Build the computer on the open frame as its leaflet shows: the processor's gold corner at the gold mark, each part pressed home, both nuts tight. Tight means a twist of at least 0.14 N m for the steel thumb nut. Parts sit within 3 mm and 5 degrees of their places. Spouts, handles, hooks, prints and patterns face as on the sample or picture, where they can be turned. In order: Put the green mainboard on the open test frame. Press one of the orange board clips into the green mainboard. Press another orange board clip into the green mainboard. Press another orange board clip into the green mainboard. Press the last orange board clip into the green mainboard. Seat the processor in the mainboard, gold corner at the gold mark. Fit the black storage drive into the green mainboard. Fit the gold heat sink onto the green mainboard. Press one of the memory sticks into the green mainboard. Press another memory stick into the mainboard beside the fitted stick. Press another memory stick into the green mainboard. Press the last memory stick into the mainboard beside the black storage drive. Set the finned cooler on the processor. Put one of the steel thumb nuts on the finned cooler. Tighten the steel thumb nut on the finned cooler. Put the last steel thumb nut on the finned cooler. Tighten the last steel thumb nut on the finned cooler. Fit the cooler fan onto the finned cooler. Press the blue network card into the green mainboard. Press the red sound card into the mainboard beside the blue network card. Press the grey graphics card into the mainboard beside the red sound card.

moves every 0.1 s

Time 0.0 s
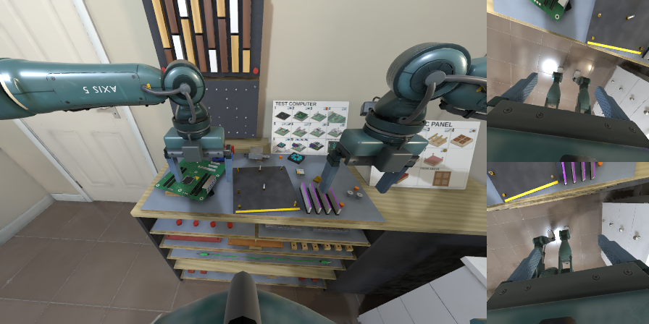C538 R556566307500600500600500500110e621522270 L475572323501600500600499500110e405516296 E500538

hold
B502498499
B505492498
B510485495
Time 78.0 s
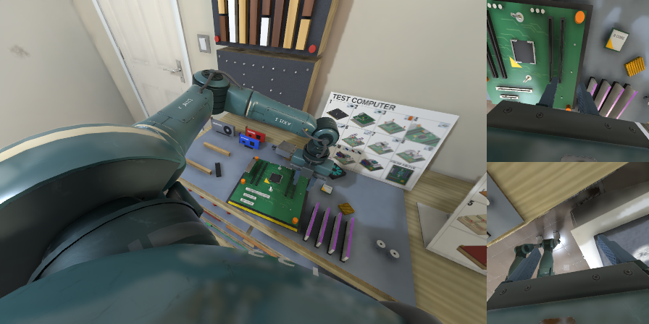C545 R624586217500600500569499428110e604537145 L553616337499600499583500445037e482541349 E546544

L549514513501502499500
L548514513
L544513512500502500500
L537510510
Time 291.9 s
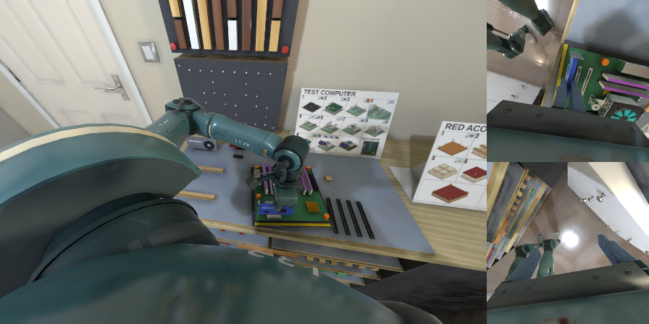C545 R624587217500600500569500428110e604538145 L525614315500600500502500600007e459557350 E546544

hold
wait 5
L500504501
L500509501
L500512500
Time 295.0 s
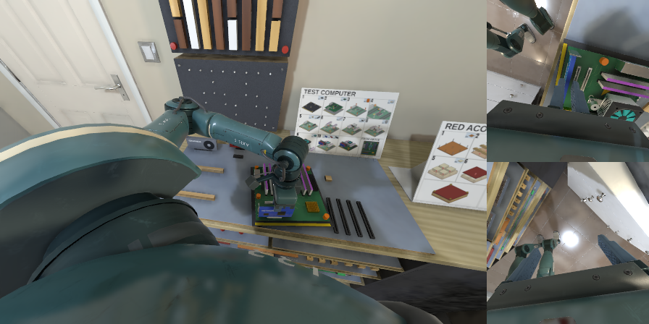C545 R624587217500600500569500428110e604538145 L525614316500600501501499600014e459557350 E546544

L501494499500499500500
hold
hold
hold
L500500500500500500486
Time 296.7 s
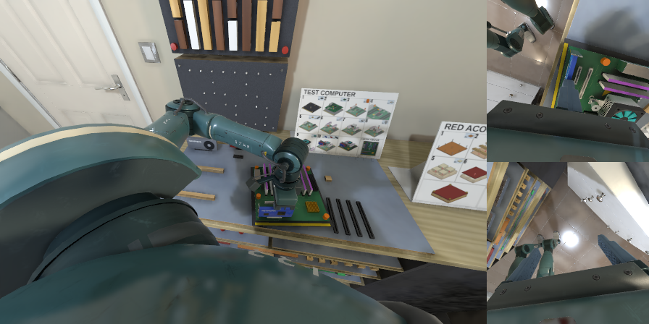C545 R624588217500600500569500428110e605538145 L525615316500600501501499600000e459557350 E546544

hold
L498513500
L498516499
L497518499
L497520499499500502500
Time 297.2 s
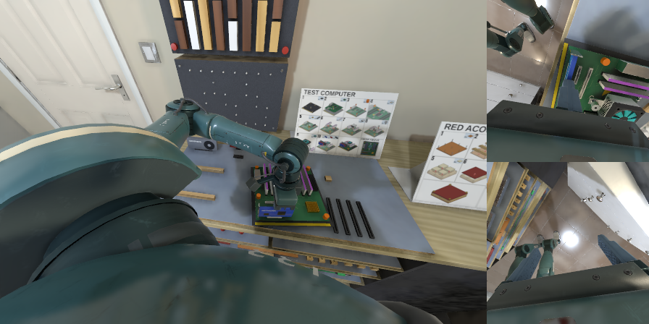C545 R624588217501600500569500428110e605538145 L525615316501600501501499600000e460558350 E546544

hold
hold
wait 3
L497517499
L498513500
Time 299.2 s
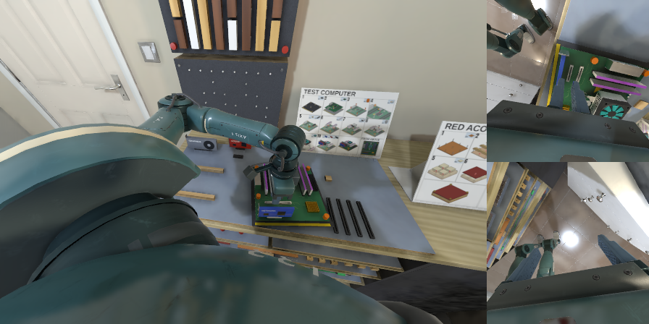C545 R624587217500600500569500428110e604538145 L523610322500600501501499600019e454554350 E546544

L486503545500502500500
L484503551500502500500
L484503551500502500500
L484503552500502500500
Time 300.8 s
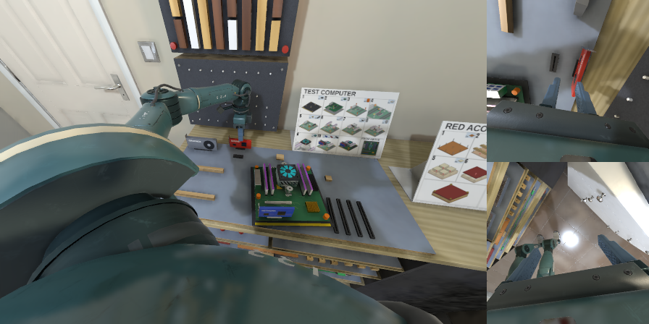C545 R624587217500600500569499428110e604538145 L496614407500600500515500599030e449550350 E546544

L496501517501501500500
hold
L500500502
hold
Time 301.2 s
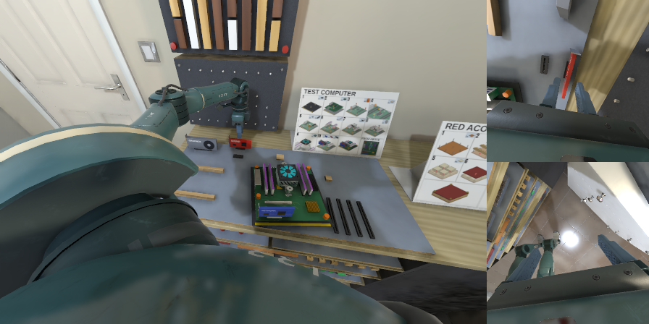C545 R624587217500600500569500428110e604538145 L494614411500600501516499599030e452551350 E546544

hold
hold
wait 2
L500505500
L500511500
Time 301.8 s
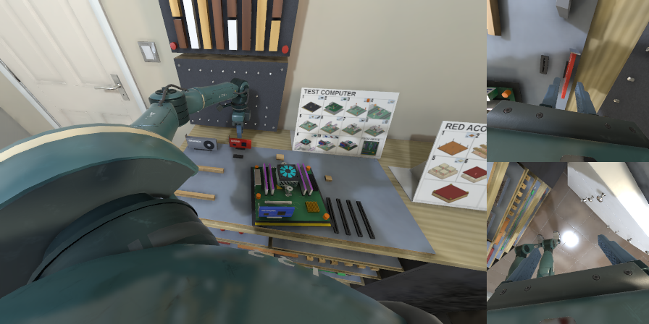C545 R624587217500600500569500428110e604538145 L494615412500600501516499599030e452551350 E546544

L501516500
L501519500
L500517500
L500512500
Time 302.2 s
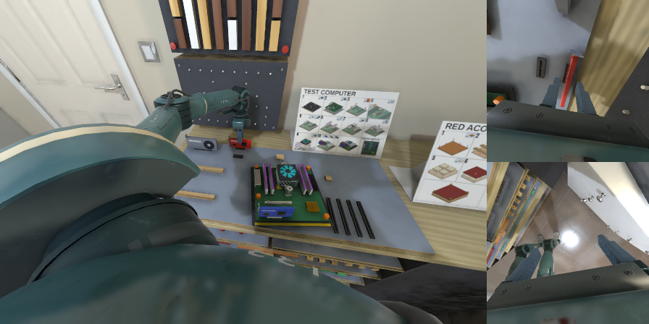C545 R624587217500600500569500428110e604538145 L495622412500600501516499599030e454554350 E546544

L500506500
L500502500
hold
L500500500500500500470
hold
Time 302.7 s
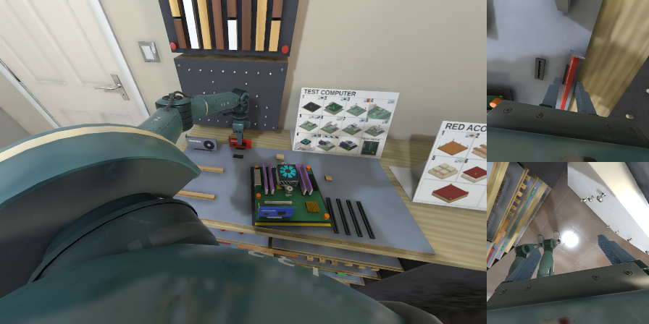C545 R624587217500600500569500428110e604538145 L495624412500600501516499599029e455555350 E546544

hold
hold
hold
hold
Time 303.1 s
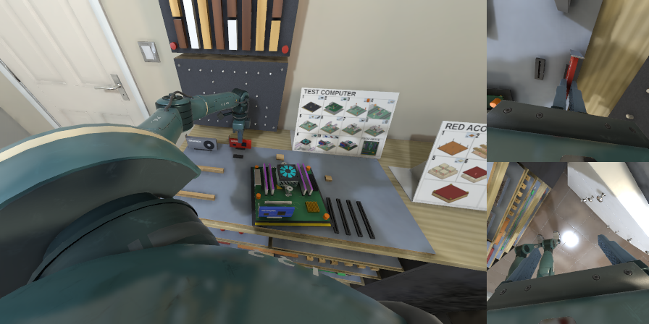C545 R624587217500600500569500428110e604538145 L495624411500600501516499599007e455555350 E546544

hold
hold
L500494500
L500487499
L501478495
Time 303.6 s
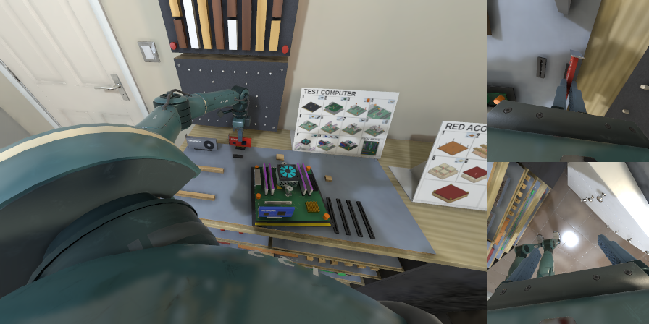C545 R624587217500600500569499428110e604538145 L495620411500600501516499599007e454553350 E546544

L504473487
L508475474499499500500
L512481461499498500500
L515485453500497500500
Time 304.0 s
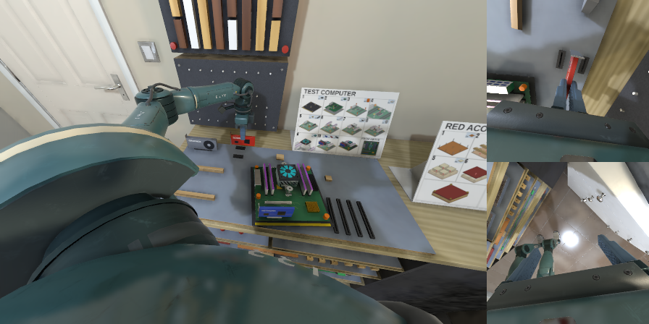C545 R624587217500600500569500428110e604538145 L500610396500600502513499599007e443549348 E546544

L516487450
L517487449499498500500
L517487450499497500500e492493498
L517487450499497500500
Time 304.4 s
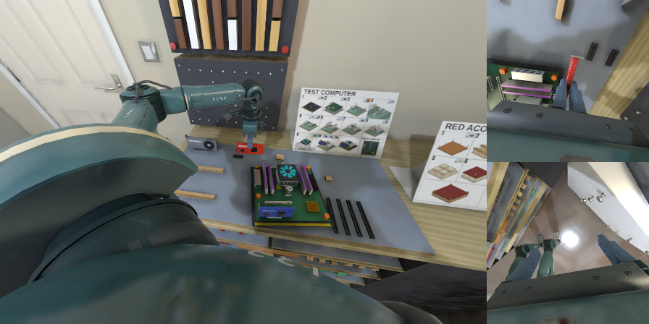C545 R624587217500600500569499428110e604538145 L506605377500600502510498600007e438547347 E546544

L517488449499498500500
L517488450499498500500
L517487449499498500500
L517488449499498500500
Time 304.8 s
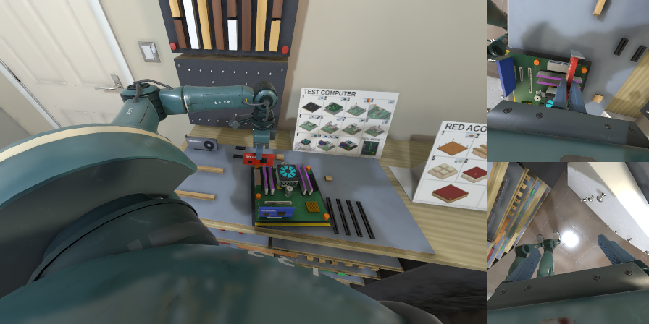C545 R624587217500600500569499428110e604538145 L514600355500600501507499600007e439546348 E546544

L517490450500498500500
L517492450500497500500
L517493450
L516496454499498500500e525500506
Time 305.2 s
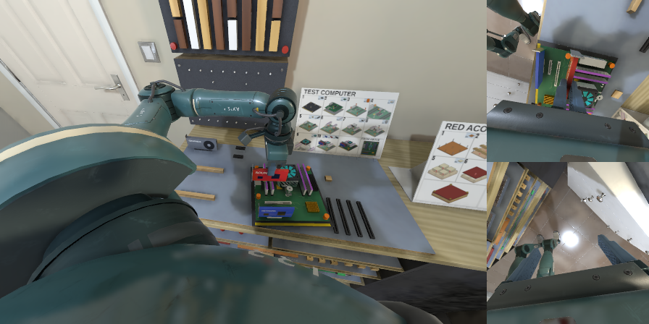C545 R624587217500600500569499428110e604538145 L521596333500600501504499600007e448547350 E546544

L514502459499498499500
L510513470
L506524482500499500500
L503532492
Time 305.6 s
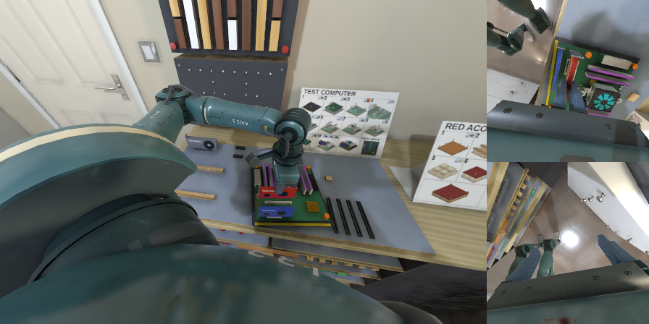C545 R624587217500600500569499428110e604538145 L525603322501600501501499600007e456550351 E546544

L501534497
L500527500
L500517500
L500507500
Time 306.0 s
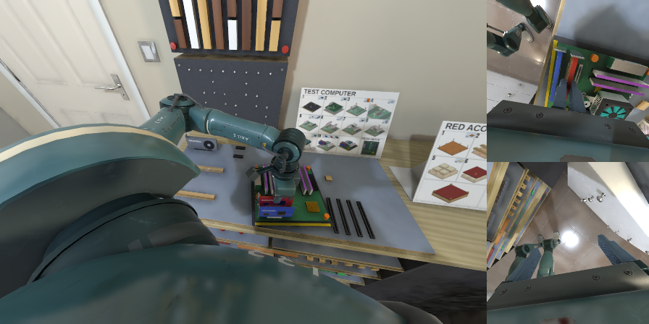C545 R624587217500600500569500428110e604538145 L525614321501600501501499600007e457555350 E546544

L500502500
hold
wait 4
L500505500
L500510500
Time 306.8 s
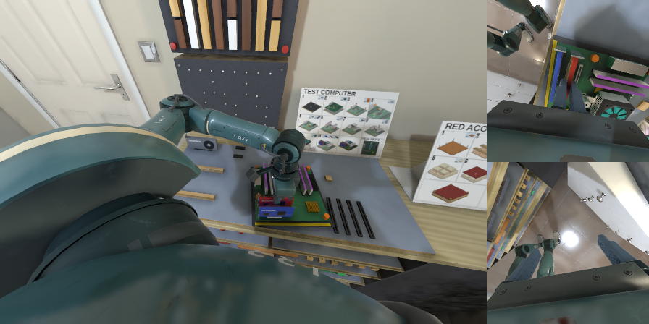C545 R624587217500600500569500428110e604538145 L525614321501600501501499600007e457555350 E546544

L499512500
L499512500
L499511500
L499514500499500501500
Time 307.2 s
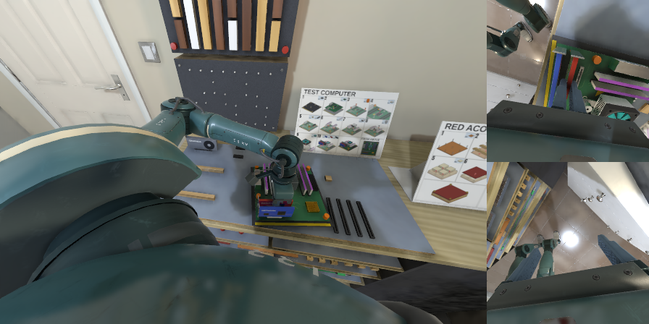C545 R624587217500600500569500428110e605538145 L525618322501600501502499600007e457557350 E546544

L499514500
hold
hold
L499505500
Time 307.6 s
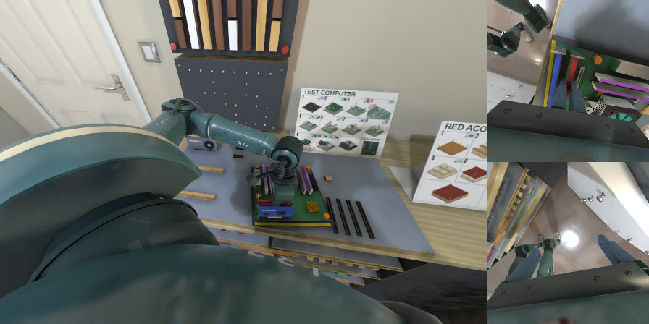C545 R624587217500600500569500428110e605538145 L525619322501600501502499600007e457557350 E546544

L499501500500500500510
L500500500500500500507
hold
L500499500
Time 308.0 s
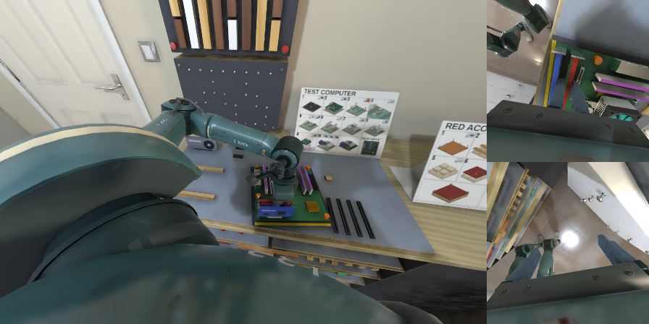C545 R624587217500600500569500428110e604538145 L525618321501600501502499600014e457557350 E546544

hold
hold
L500497500
L500493500
L500489500
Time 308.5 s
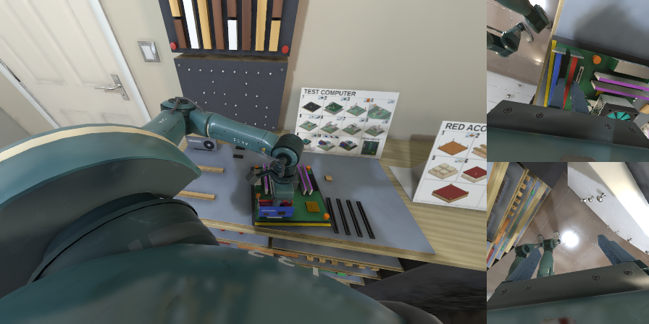C545 R624587217500600500569500428110e604538145 L525616322501600501502499600014e456557350 E546544

L500487500
L500489500
L500493500500499501500
hold
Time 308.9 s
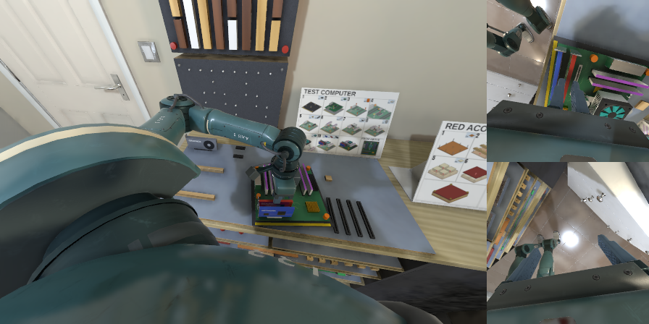C545 R624587217500600500569500428110e604538145 L525612322500600501501499600014e457555350 E546544

hold
hold
L500500500500500500486
hold
hold
